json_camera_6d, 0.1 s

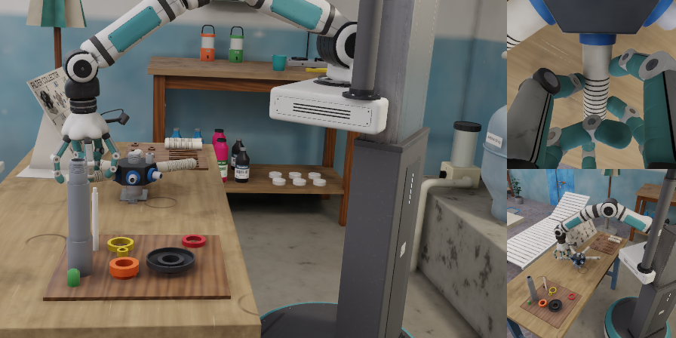R -389 9 1414, -1 95 32, -27 30 -91, 60, tips 0 -23 148, 40 -15 146, 14 20 146, -43 51 145, 20 7 93. Base. Camera 482, 6 -96 -27
{"arm": {"position": [-0.389, 0.009, 1.414], "rotation": [0.963, 0.092, -0.255, -0.271, 0.301, -0.914], "gripper": 0.060, "thumb": [0.000, -0.023, 0.148], "index": [0.040, -0.015, 0.146], "middle": [0.014, 0.020, 0.146], "ring": [-0.043, 0.051, 0.145], "little": [0.020, 0.007, 0.093]}, "base": [0.000, 0.000, 0.000]}

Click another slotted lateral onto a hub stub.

{"arm": {"position": [-0.388, 0.010, 1.416], "rotation": [0.963, 0.087, -0.254, -0.268, 0.299, -0.916], "gripper": 0.045, "thumb": [0.000, -0.026, 0.147], "index": [0.043, -0.021, 0.145], "middle": [0.013, 0.022, 0.143], "ring": [-0.036, 0.050, 0.146], "little": [0.020, 0.007, 0.093]}, "base": [0.000, 0.000, 0.000]}
